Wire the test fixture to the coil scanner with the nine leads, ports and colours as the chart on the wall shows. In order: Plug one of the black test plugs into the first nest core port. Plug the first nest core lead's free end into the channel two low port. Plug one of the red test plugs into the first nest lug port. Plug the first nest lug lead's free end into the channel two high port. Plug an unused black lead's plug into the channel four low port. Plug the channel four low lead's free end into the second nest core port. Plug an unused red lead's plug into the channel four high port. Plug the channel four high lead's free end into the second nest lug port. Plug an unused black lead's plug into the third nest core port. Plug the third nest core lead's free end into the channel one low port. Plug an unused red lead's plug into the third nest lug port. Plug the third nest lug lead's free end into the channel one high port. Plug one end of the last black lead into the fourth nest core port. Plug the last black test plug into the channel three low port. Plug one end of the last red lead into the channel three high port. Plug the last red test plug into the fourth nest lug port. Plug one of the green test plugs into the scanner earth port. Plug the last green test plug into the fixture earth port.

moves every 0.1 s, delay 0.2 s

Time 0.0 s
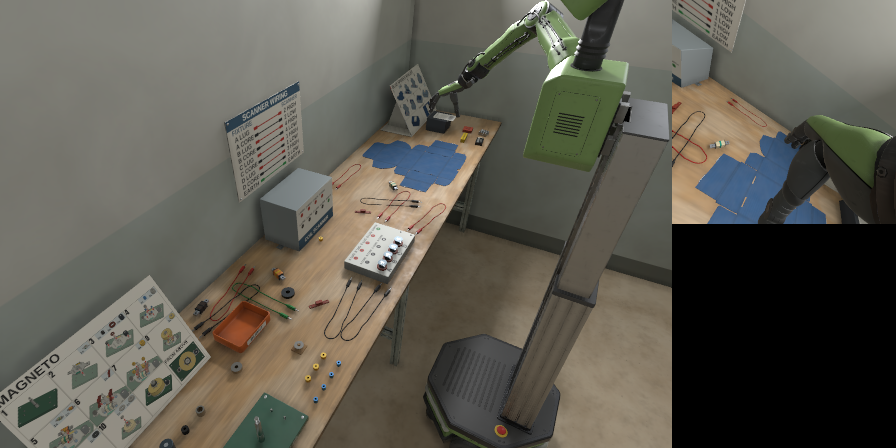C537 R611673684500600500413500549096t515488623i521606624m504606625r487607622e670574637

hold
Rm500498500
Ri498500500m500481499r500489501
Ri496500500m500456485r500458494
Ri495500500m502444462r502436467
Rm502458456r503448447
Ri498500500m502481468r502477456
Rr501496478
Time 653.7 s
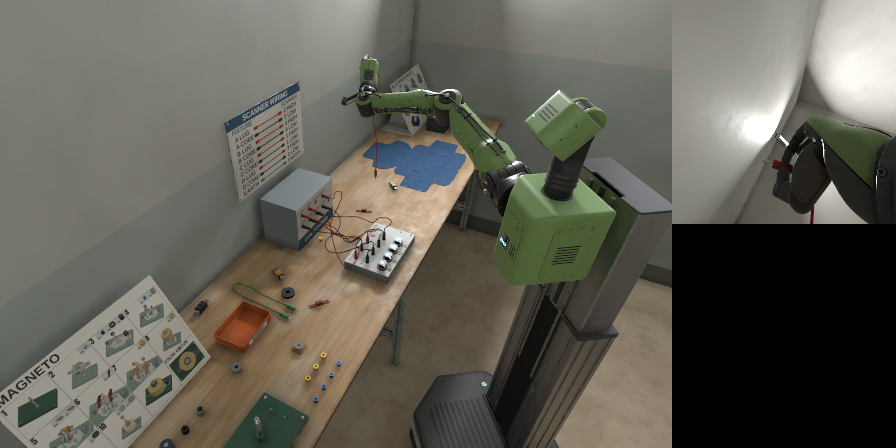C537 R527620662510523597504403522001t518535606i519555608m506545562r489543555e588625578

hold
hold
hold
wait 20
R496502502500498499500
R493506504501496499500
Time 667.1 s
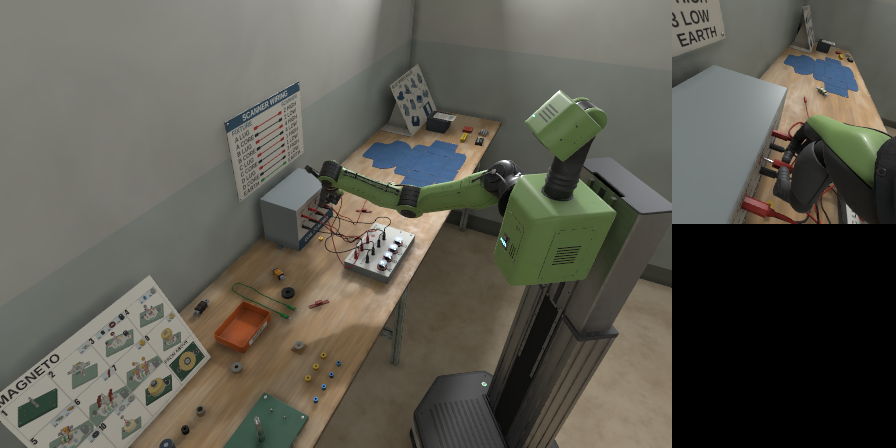C537 R486722580464593499551521583000t518535607i519555609m506545562r489543555e561693546

R497501501500500501500t501511494i502489493
R496502501t501512494i503488493
R496501501500499501500t501514492i503486491
R497501501t501516491i503485490
Rt502518489i504483488
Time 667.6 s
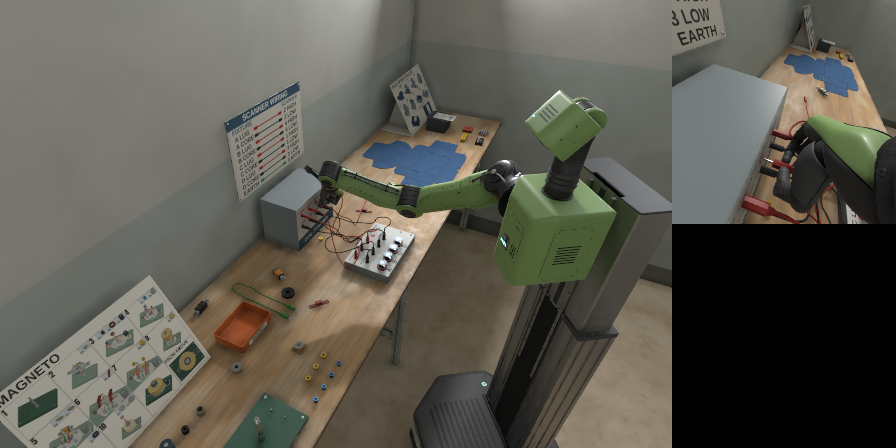C537 R486722580463593499551521584000t518535607i518555609m506545562r489543555e561693546

Rt502520488i504482487
Rt502520487i504481486
hold
hold
hold
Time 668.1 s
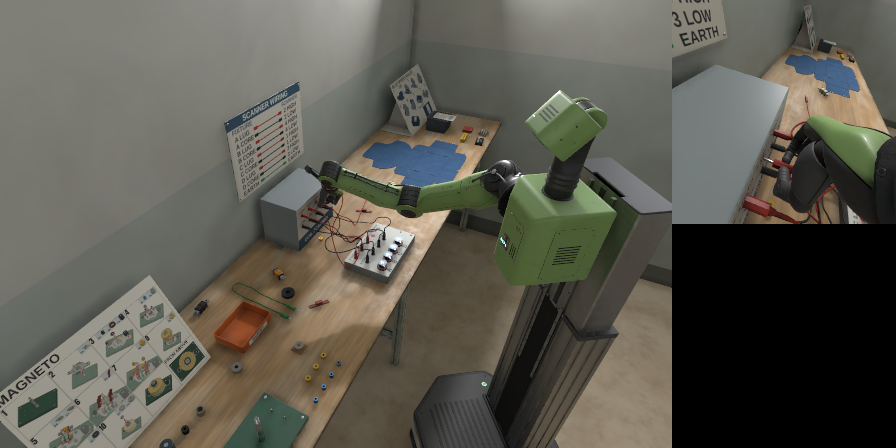C537 R486722581463593499550521584000t518535607i519555609m506545562r489543555e561693546

R497501500
R497501500500500501500
hold
hold
hold
R500501500499500499500
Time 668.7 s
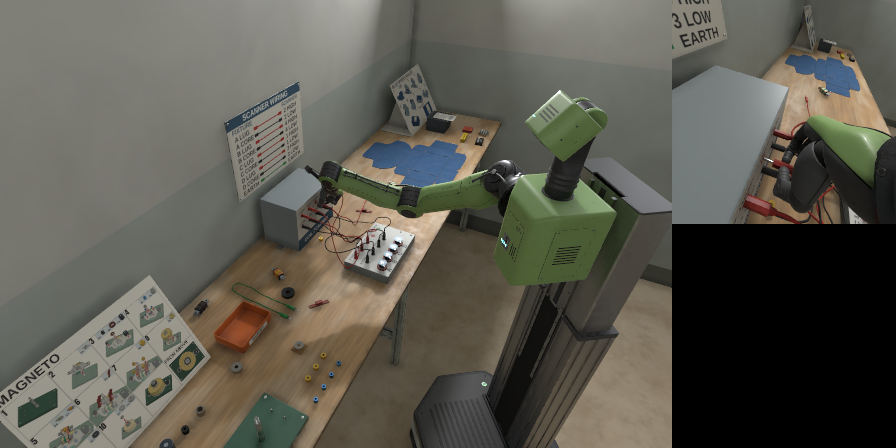C537 R485722581462592499550521584000t518535607i519555609m506545562r489543555e561693546

R502500499499501498500
R502501499
R500502499
R499502500
R497502500
R496501501500499501500
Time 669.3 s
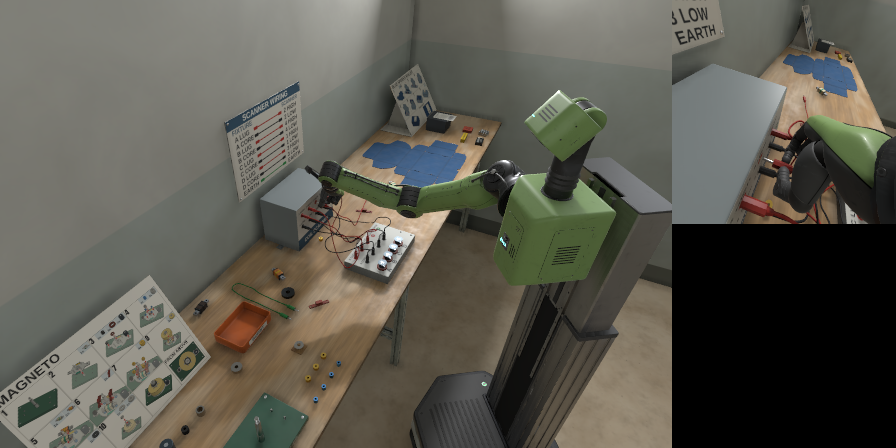C537 R486722580463593499551521583000t518535607i519555609m506545562r489543555e561693546

R496502501
R497502501
hold
hold
hold
R497501500
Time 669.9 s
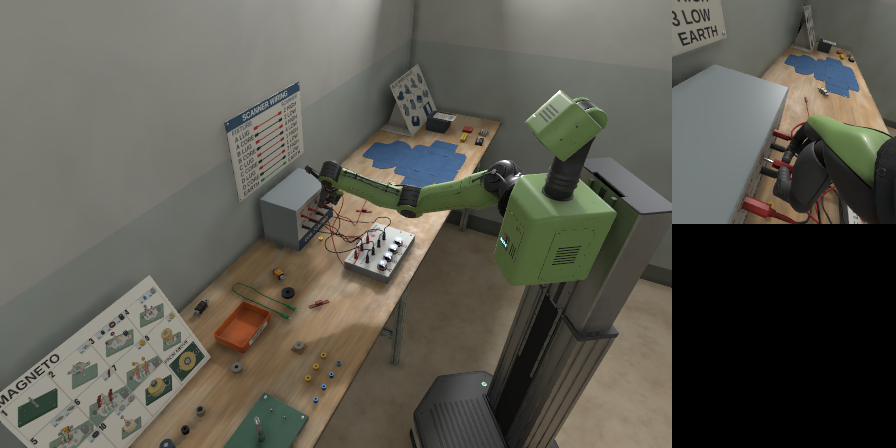C537 R486722581463593499550521584000t518535607i519555609m506545562r489543555e561693546

hold
R497502501
R497502501500500501500
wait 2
R500500499499500499500
R503499498499501497500
R504500498499501497500
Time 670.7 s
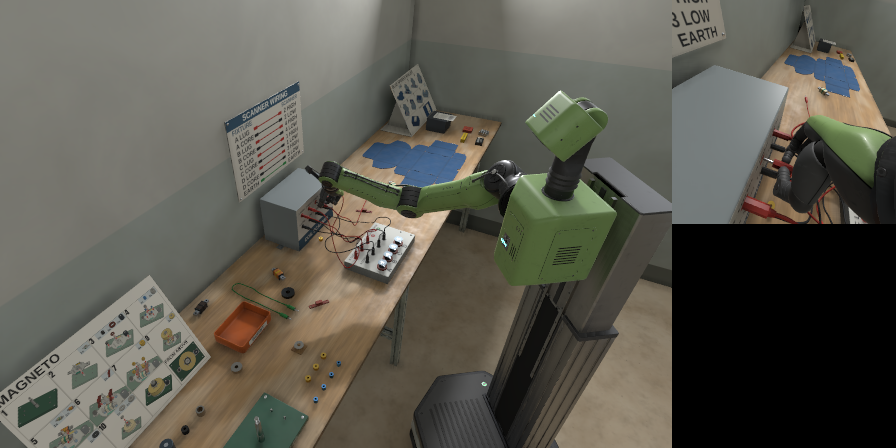C537 R486722581462593500550521584000t518535607i519555609m506545562r489543555e561693546

R504499497499501498500
R503499497
Rt502519488i504482487
Rt501514492i503486491
R499500500t501510495i502490494
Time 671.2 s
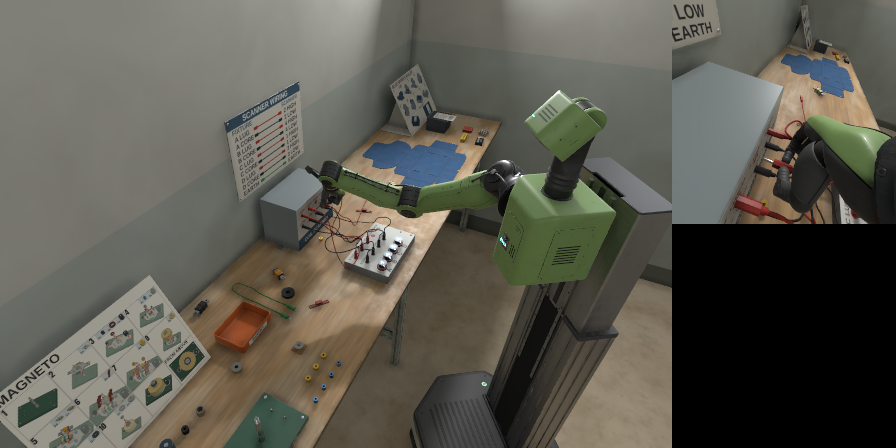C537 R488722580466594499552520583000t518535607i519555609m506545562r489543555e561693546

hold
R498499500
R496499500500499501500
R494499500500498502500t500512493i501488492
R494499501501498502500t501515492i502486491
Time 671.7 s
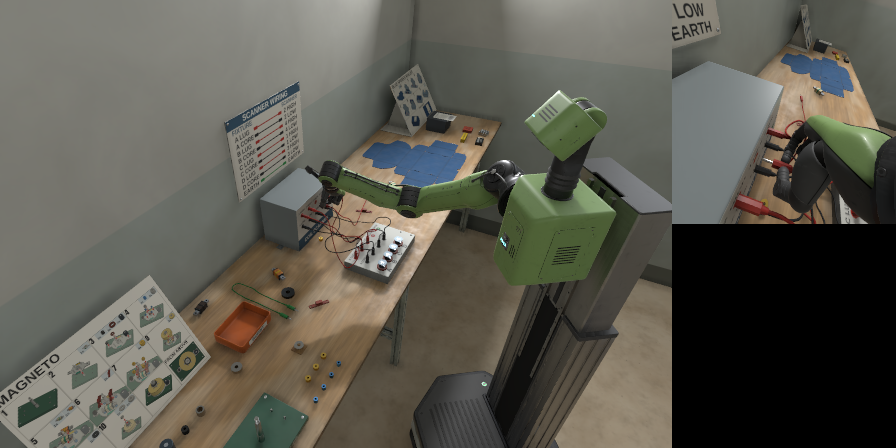C537 R488722580465594499552521583000t518535607i520555609m506545562r489543555e561693546

R495500502t501517490i502484489
R496501502500499501500t502518489i503482488
R497500501500499501500t502516491i504484490
R498500500t501511494i502488493
Rt501512494
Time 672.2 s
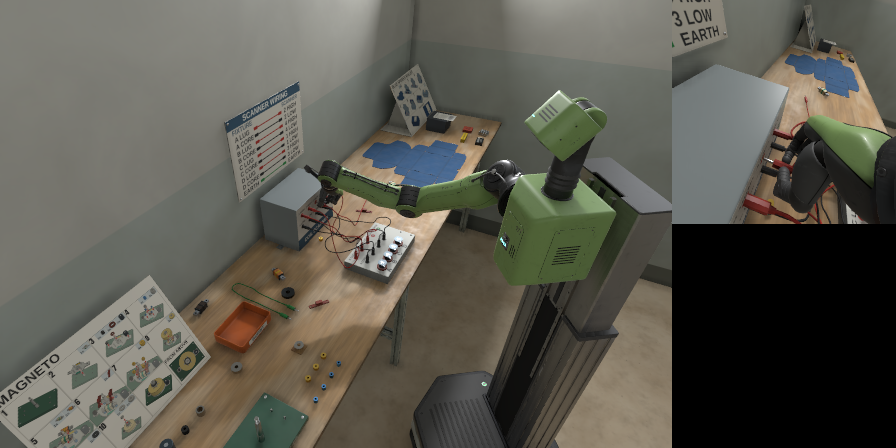C537 R485722580463593498550521584000t518535607i518555609m506545562r489543555e560693546

Rt501511494i502489493
Rt501513493i500487491
Rt501514492i500486490
Rt502513493
Rt502515491i504485490
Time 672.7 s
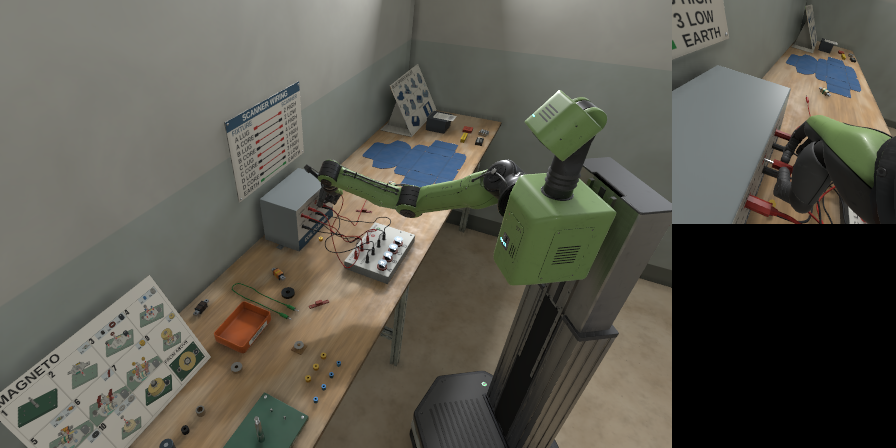C537 R485722581462593498549522584000t517535607i518555609m506545562r489543555e560693546

Rt502517490i504483489
Rt502519488i504482487
R499500500t503521487i505480485
R499500500500500501500
R499500500
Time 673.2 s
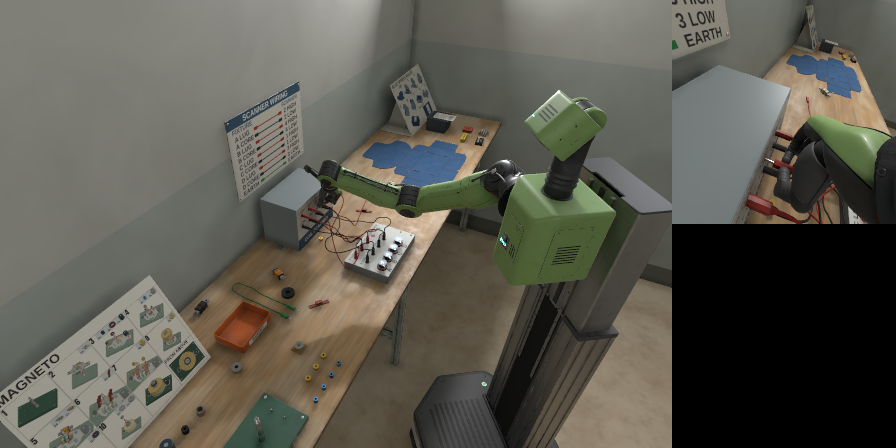C537 R485722580463593498549521584000t517535607i519555609m506545562r489543555e560693546

hold
R499500500500500500500
hold
hold
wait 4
R499500500
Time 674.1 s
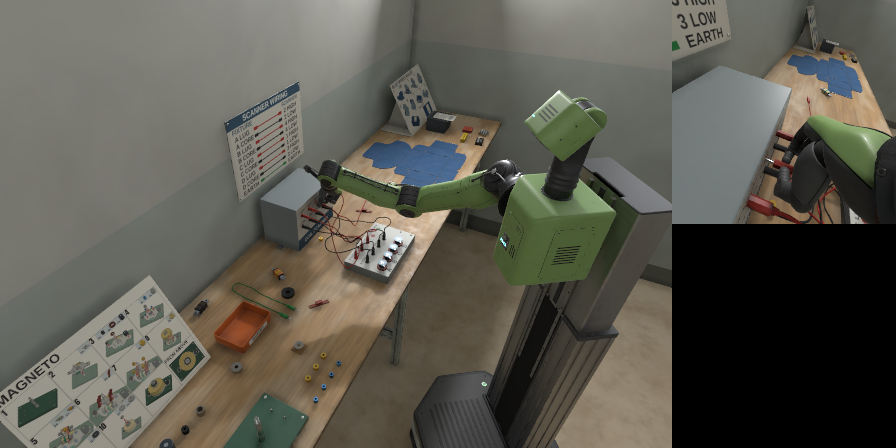C537 R485722581462593498549521585000t517535607i518555609m506545562r489543555e560693546

R498500500500500501500
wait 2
R498500501500499501500
R496500502
R496500503500499502500
R496500503
R496500502
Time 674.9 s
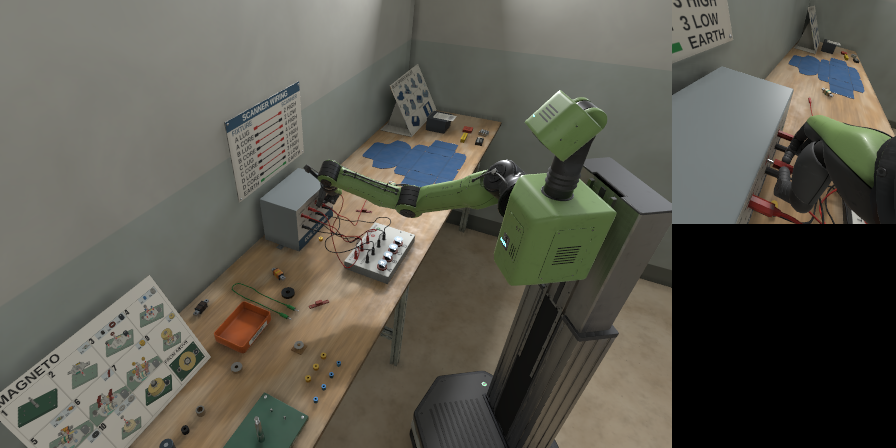C537 R484721581461592498548522585000t517536607i518555609m506545562r489543555e560692546

R496500502500499502500
R495500501
R495500501
R495499501
R495499502500499501500
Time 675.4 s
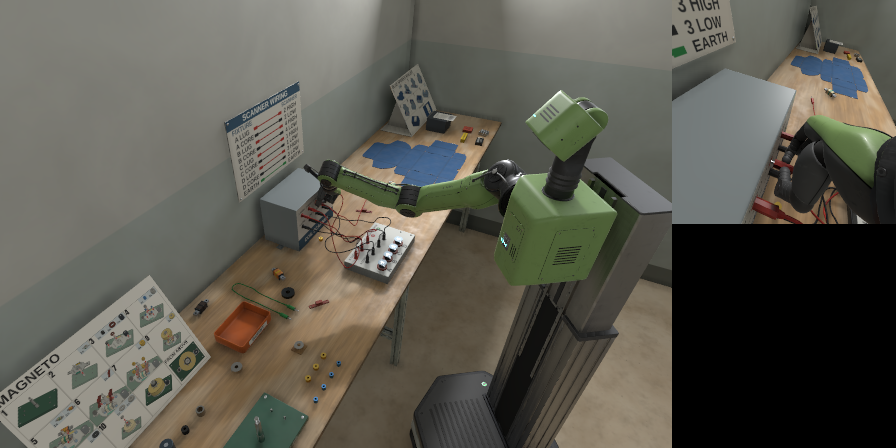C537 R483722582459591498547522586000t517536607i518555609m506545562r489543555e560692546

R496499503
R496500504
R496501503
R496502502
R495502501500499501500
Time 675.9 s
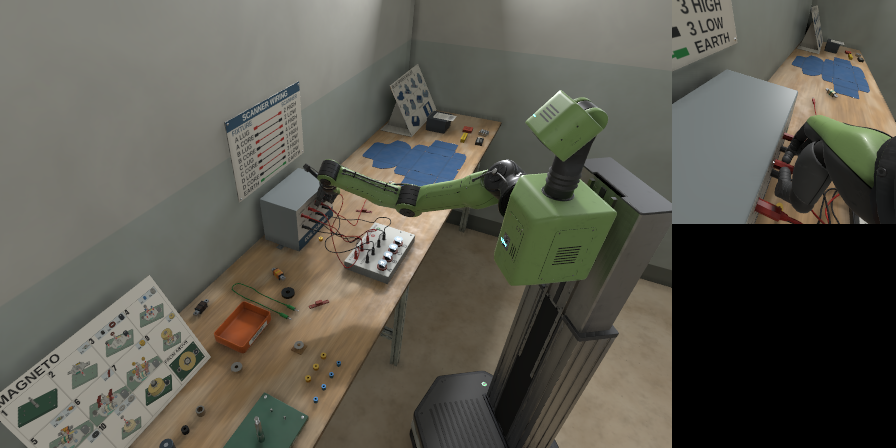C537 R482721582459591498546522586000t516536607i518555609m506545562r489543555e560692546

R494502501
R494501501500499501500
R494501501
R494501502
R494501503
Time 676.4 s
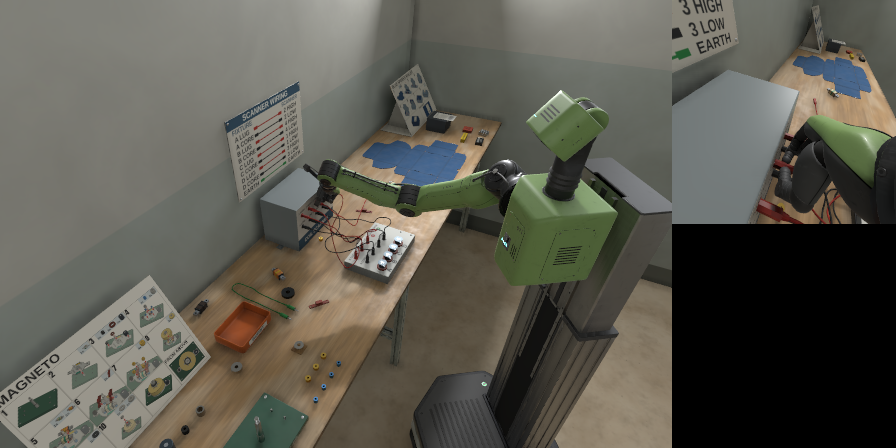C537 R482721582458591498546523586000t516536607i518556609m506545562r489543555e560692546

hold
hold
R497500501499500499500t502511494i502489493
R499500500499500498500t501500500i500499500
R500500499t500498500i500501500
Rt500497500i500503500
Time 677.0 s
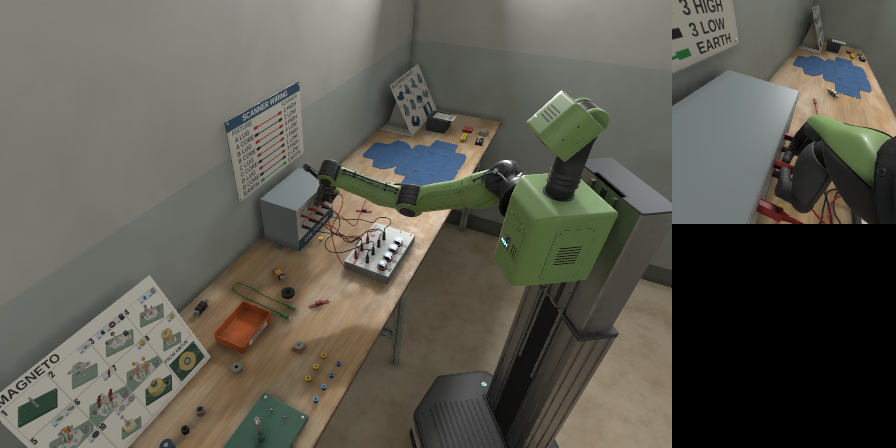C537 R482721583459591498546523586000t516536607i518556609m506545562r489543555e559691546

Rt500496500i500503500
Rt500493501i499509499m500499503r500499503
Rt501495501i499510499m500498507r500499505
Rt501498499i499509498m500499508r501499505
Rt501501499i499507499m500499507r501499505
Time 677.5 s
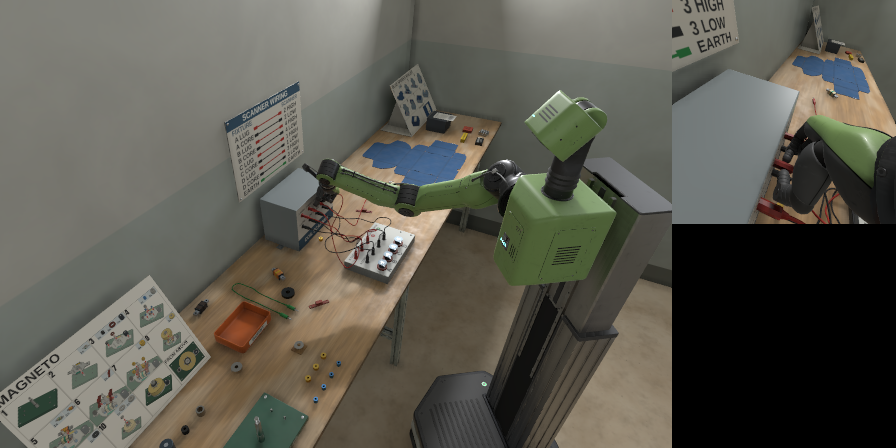C537 R481721582460592498546522586008t516529607i518561608m506545564r489543557e559692546

R501500502t500499499i499508500m500500505r500499505
R507492502502501500500m500500504r500499505
R513483501504501500500i499507501r500499503
R518476499507500502500i499505501
R522474494509498503500i500499501
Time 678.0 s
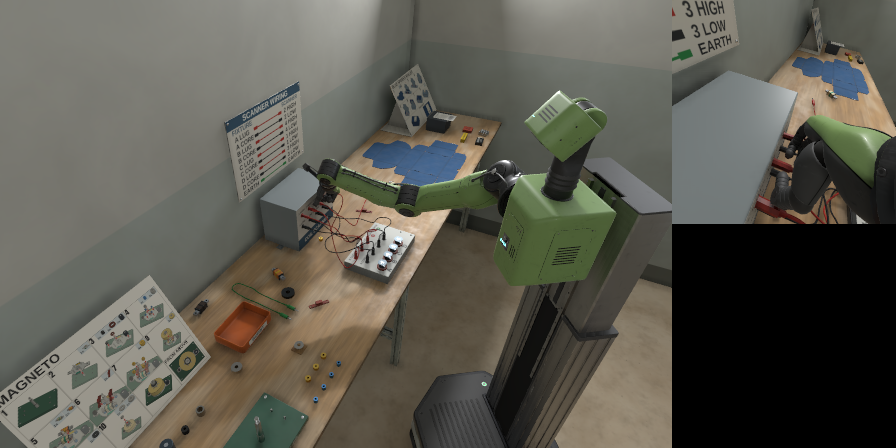C537 R484718582460592500546520586014t517528606i517569607m506543573r490541565e562693548

R524475492511497505500i500496501
R524477493513496506500i500495500
R523482498514494506500i500497500
R520487505515492503500i500498500
R514495515514490497500
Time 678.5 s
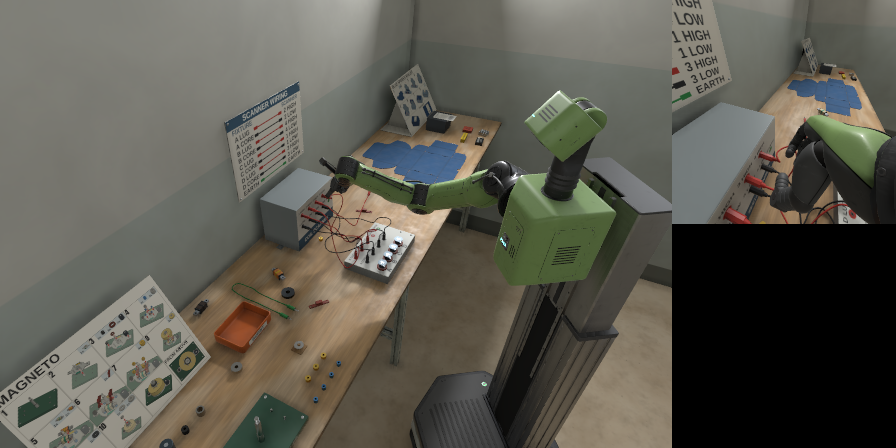C537 R496705580451586516540506591014t517527606i517568608m506544574r490540566e577696558

R509502524512491492500
R506507531511492489500
R505508534511492487500
R506508534510492487500
R507507533510492487500
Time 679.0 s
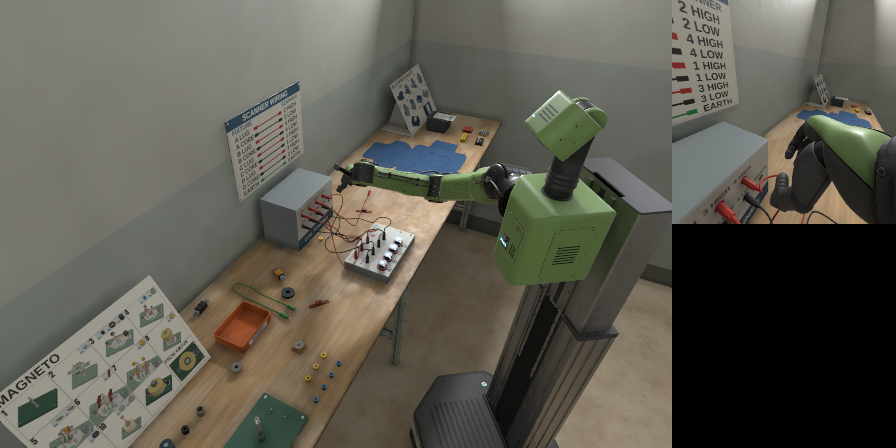C537 R502705593457585529523480595013t517527606i517567608m506544574r490540566e588691568

R507507532510492487500
R507506532510492487500
R507506531509492486500
R507506529509491486500
R507507527508491486500
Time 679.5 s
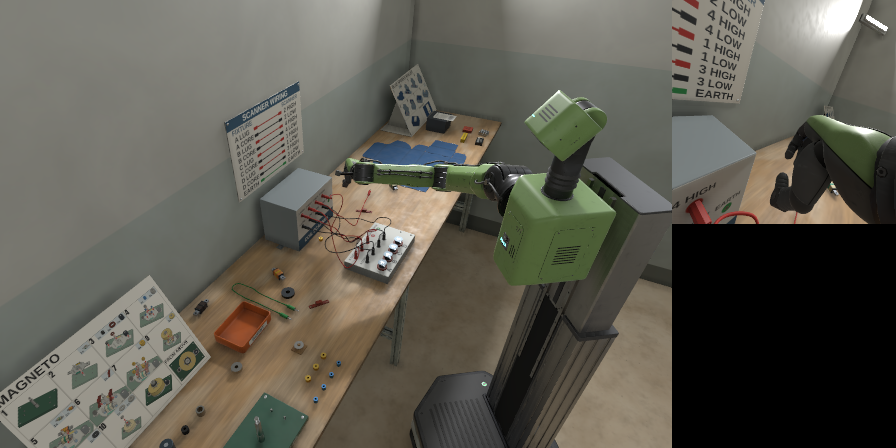C537 R506709611473588540501459591013t517527606i517567608m506544574r490540566e594684574

R508507526508491487500
R508507524508491487500
R508507523508490486500
R508508522507490486500
R508509521506491486500
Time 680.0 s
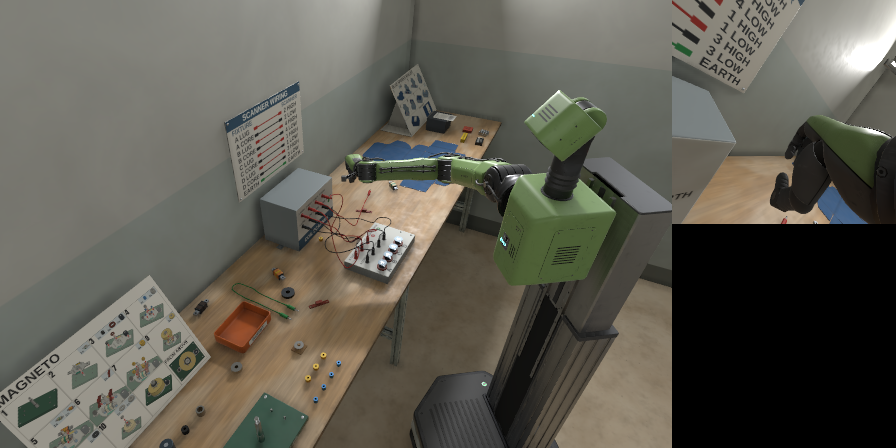C537 R511713626488586550473448581013t517527606i517567608m506544574r490540566e598678578

R509509519506491486500
R510510518506490486500
R510512516506490486500
R511513515505490486500
R512514515505490485500
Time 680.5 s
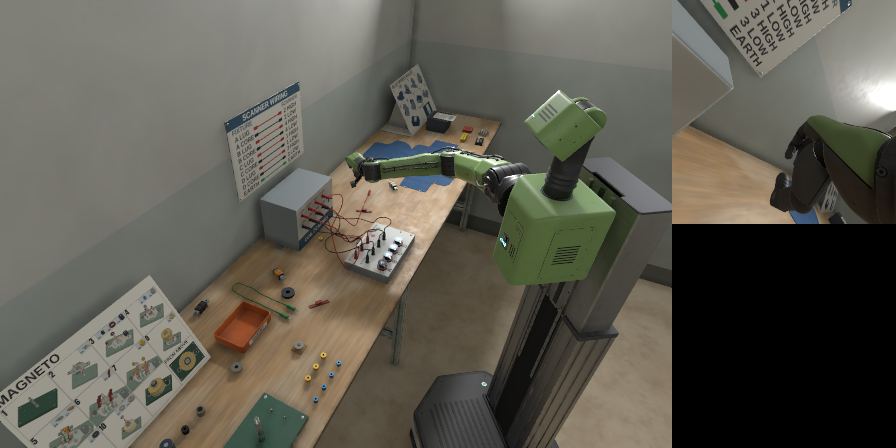C537 R516718638501580560445450567013t517527606i517567608m506544574r490540566e601674580

R512514514505490485500
R513514513505490486500
R514513512504490486500
R514513512505490485500
R514513512504490485500
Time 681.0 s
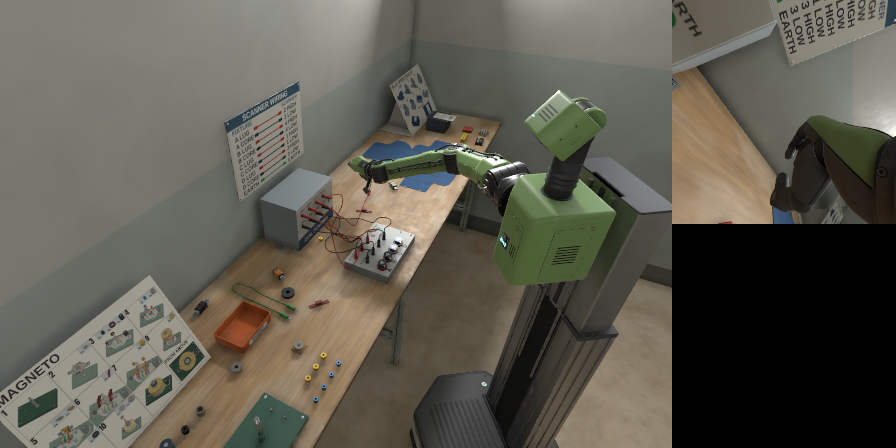C537 R523725646510572569422463550013t517527606i517567608m506544574r490540566e604671581

R514512512504490486500
R514511511504490486500
R514513512504490486500
R514516513503491487500
R510520509501495491500
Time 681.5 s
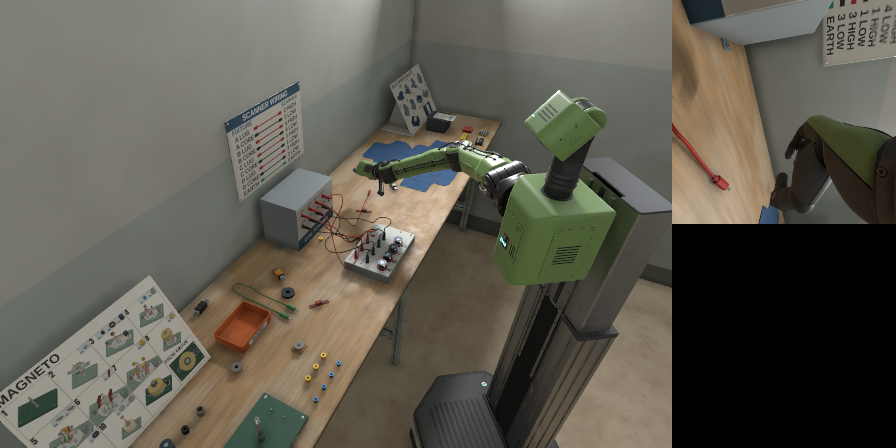C537 R531732653514562577406483530013t517527606i517567608m506544574r490540566e607671582

R505522503500498495500
R500520499499499497500
R497516497499499498500
R497509497
hold
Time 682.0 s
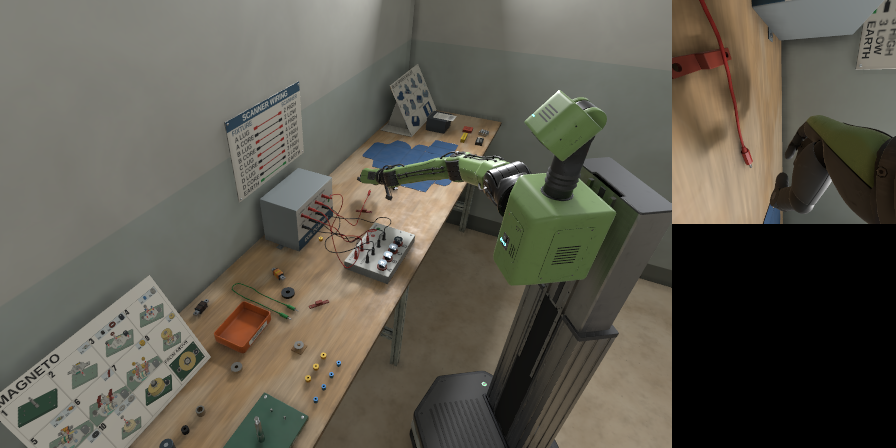C537 R534742656516559579403496523013t517527606i517567608m506544574r490540566e605682577

hold
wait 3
R501499500
hold
hold
R500500499
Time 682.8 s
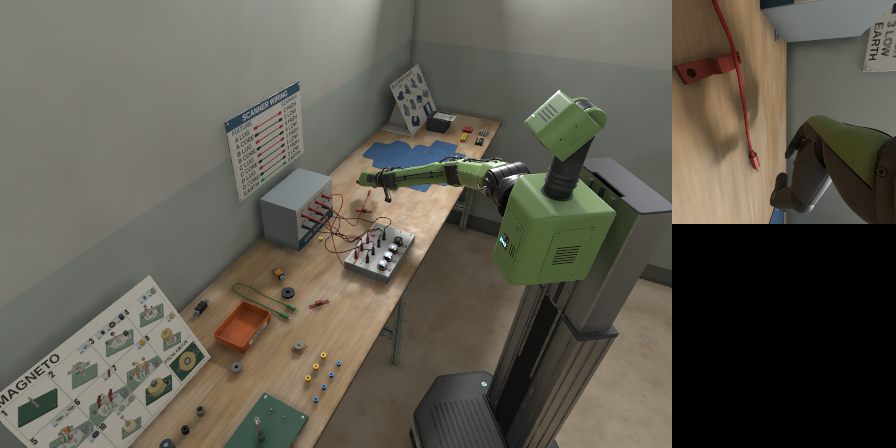C537 R534744656516559579403496523013t517527606i517567608m506544574r490540566e605682577

hold
R500501500500500500500
R500507500500499499500
R499514499499497498500
R498518499499497498500
R499519499499498499500
R499516499499499499500
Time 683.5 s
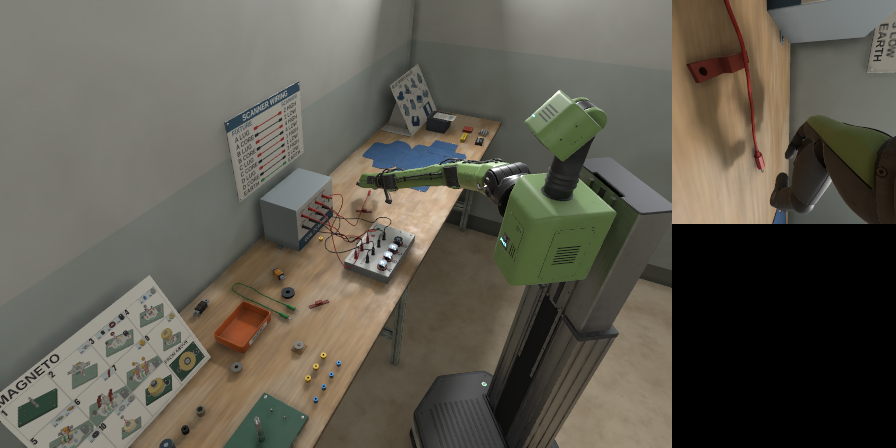C537 R534748656515560579402498520013t517527606i517567608m506544574r490540566e603687575

R499511499499499500500
hold
R500501499
hold
hold
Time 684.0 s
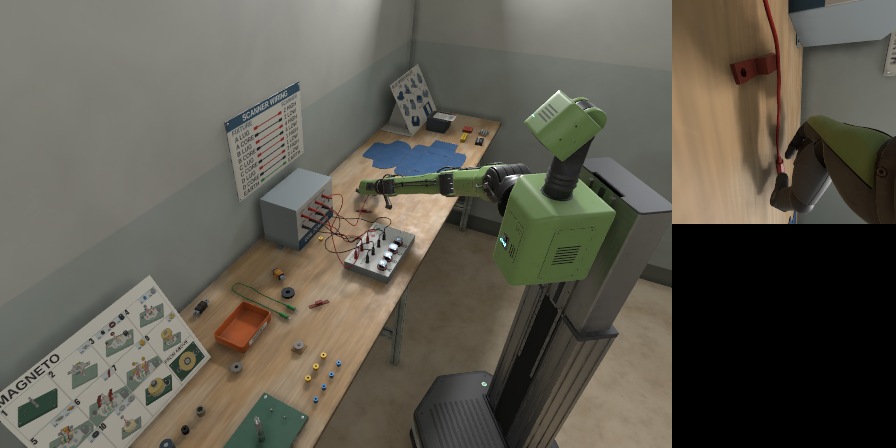C537 R533754655514561578402500518013t517527606i517567608m506544574r490540566e600691572

R500501500
R500504500
R500505500499500500500
R500504500
R500504500
R501505499
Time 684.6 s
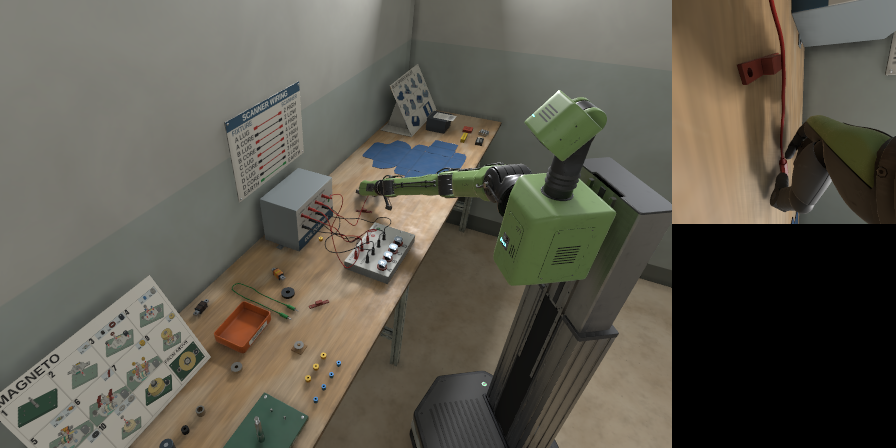C537 R533756655514562577402500518013t517527606i517567608m506544574r490540566e598692571

R501505499
R500500500
Rt501500501
hold
hold
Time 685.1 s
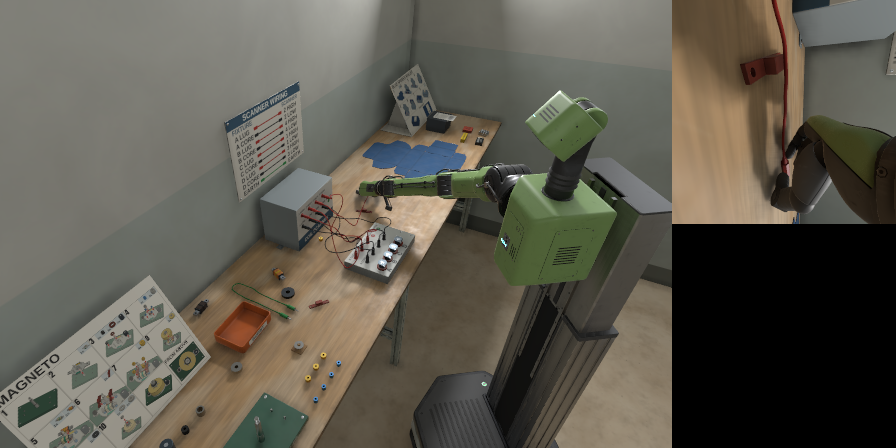C537 R533756655514562577402499518013t517527606i517567608m506544574r490540566e598692571

hold
Rt502499500
Rt501504500i500495500
Ri501495500
Ri501495500
Rt501503500i501495500
